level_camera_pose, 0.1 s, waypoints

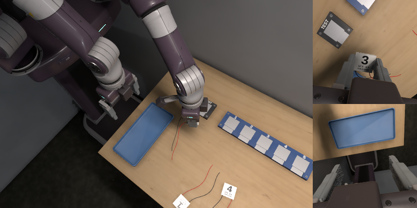R -163 607 329, 0 100 0, -61 0 -79, 94. L 51 706 312, 9 100 -2, -16 0 -99, 39. Camera 806, -9 88 46, 99 10 0
R459652332500600500439500421094 L513676328509600498484500401039

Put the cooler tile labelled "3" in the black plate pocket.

L513677338509600502528500404035
